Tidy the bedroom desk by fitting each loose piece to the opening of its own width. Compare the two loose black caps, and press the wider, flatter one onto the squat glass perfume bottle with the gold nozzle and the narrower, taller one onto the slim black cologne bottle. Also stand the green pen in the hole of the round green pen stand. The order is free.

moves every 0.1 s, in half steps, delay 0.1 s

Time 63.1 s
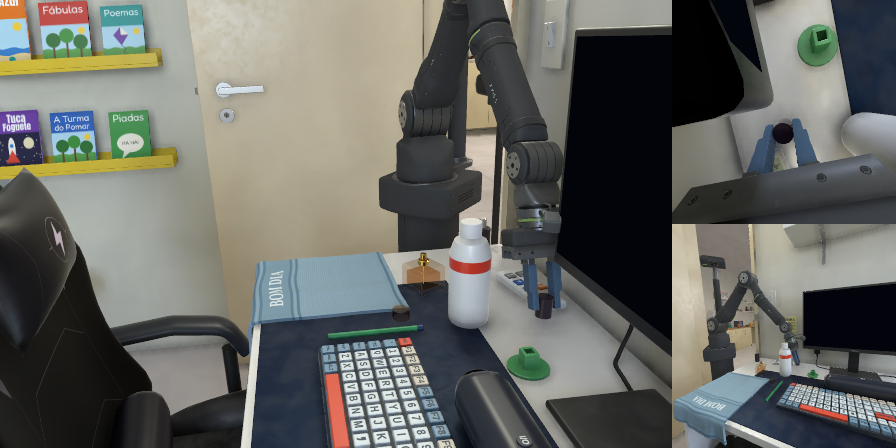C519 R580604442503594467401498486025

R505436578492470507500
R503444588495468507500
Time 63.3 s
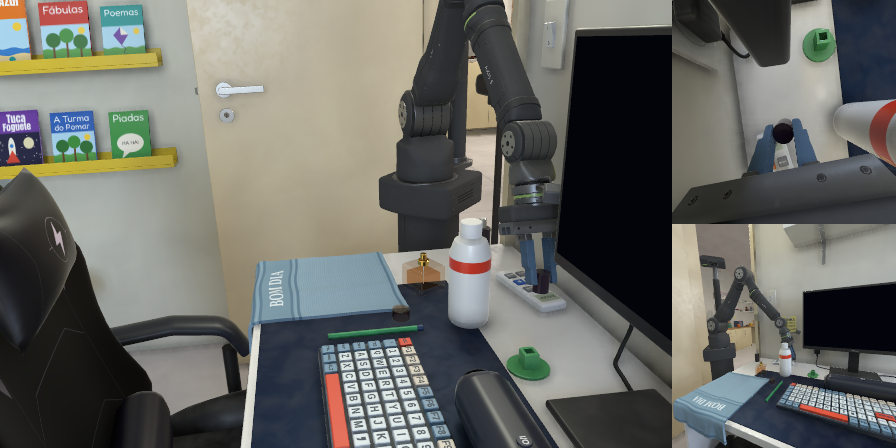C519 R580597450504593463403495477025

R498454598498466504500
R495466600504466502500
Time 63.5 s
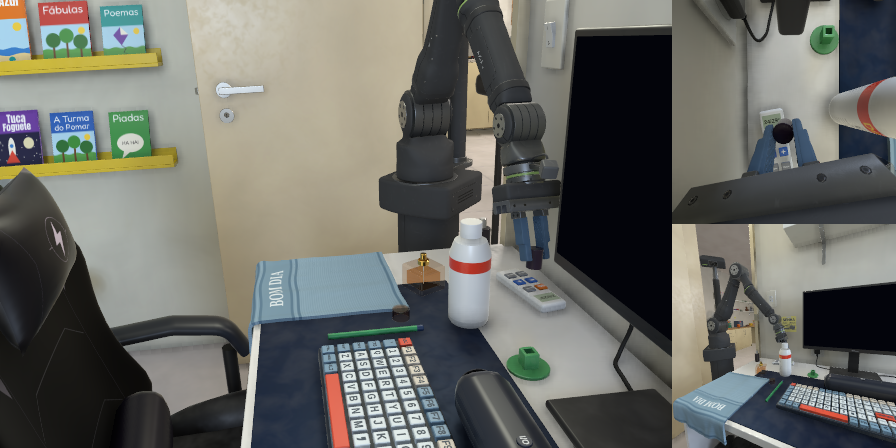C519 R580591460506592462407492465025

R491474604507468502500
R489482608508468501500
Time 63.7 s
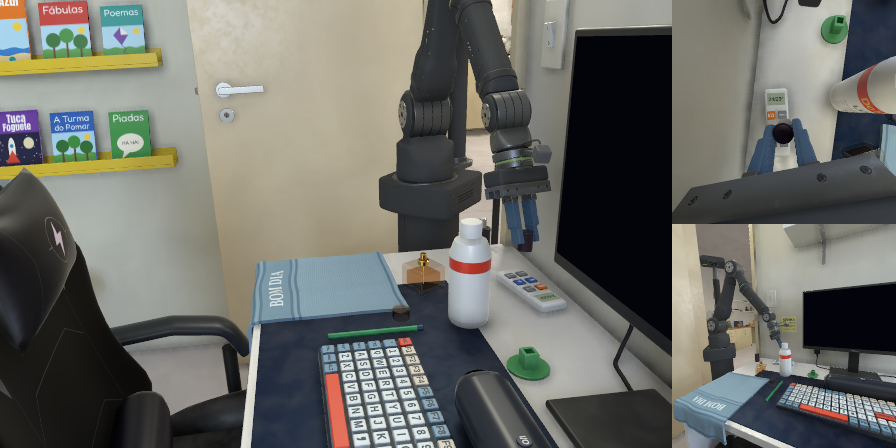C519 R580587471510593465412492453025

R486490608510468499500
R486494611511468498500
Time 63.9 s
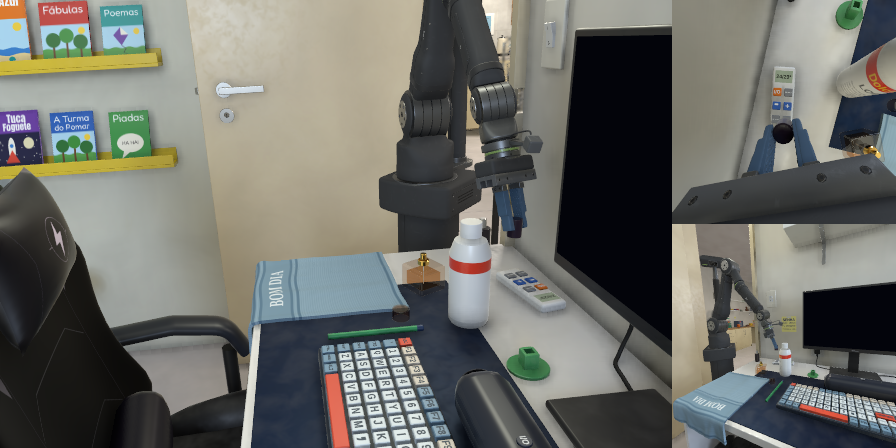C519 R578586483514594469418493443025

R489496611510468496500
R489498608509468498500
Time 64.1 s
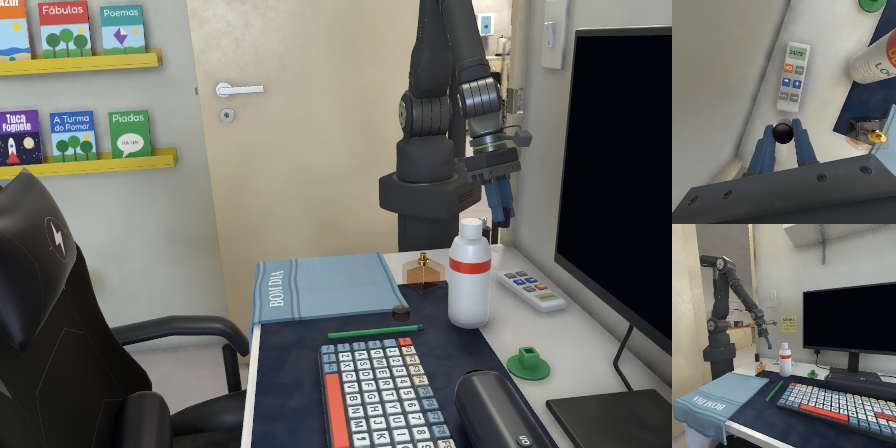C519 R577585495518595474426496433025

R492502609506470498500
R496506602506470498500
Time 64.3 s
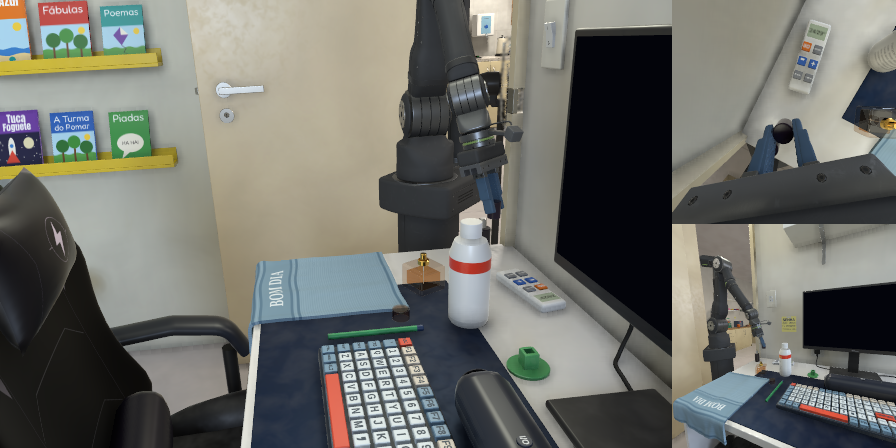C519 R576585507522595479434498425025

R498510574503476497500
R500512540502484499500
